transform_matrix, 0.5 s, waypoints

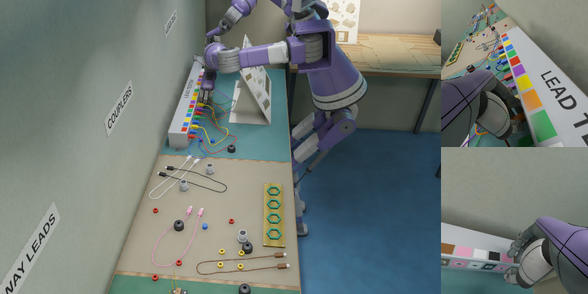R 497 -234 177, 0 -1 -100, 91 -41 1, 20, tips 15 29 125, 24 65 125, 6 64 125, -10 40 66. L 511 58 53, 15 0 -99, 8 -100 1, 8, tips 14 -34 124, 25 -56 125, 6 -57 125, -10 -43 56. Base. Camera 258 1618 966, 9 -79 -60, -99 -11 -1
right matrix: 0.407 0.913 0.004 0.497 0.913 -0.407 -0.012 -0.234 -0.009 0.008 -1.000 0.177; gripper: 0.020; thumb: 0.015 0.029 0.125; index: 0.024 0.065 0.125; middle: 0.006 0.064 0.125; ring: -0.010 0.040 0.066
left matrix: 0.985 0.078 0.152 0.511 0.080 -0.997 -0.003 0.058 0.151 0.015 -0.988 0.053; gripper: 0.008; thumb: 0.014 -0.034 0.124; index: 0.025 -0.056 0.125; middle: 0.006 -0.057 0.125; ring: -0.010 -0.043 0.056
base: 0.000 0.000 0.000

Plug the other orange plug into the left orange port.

right matrix: 0.408 0.913 0.004 0.498 0.913 -0.408 -0.015 -0.234 -0.012 0.010 -1.000 0.176; thumb: 0.015 0.030 0.125
left matrix: 0.975 0.086 0.203 0.515 0.088 -0.996 -0.003 0.058 0.202 0.021 -0.979 0.052; gripper: 0.000; thumb: 0.020 -0.054 0.117; index: 0.022 -0.044 0.121; middle: 0.005 -0.048 0.120; ring: -0.010 -0.042 0.056
